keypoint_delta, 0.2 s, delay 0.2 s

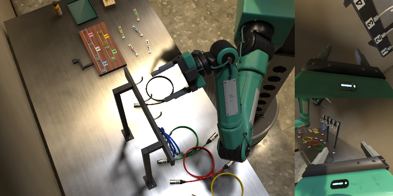R 40 1028 1122, -42 12 -90, -84 -43 34, 110. L 4 935 498, -90 25 -37, 44 64 -63, 79. Camera 1505, -4 90 44, 100 4 0

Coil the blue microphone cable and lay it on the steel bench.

R500500500500500500500500500 L515527483522541521512519451
